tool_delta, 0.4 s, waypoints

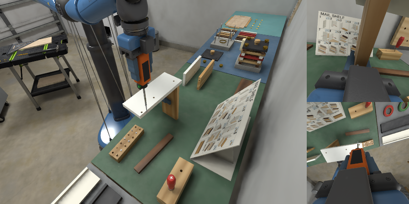R -55 276 417, 0 100 0, -66 0 -75, 46. L 54 611 631, 73 0 -69, -69 3 -73, 22. Base. Camera 1557, -5 70 71, 100 7 0

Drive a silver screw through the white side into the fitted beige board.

R492390499501500481491 L486501499500500497478 B500500500
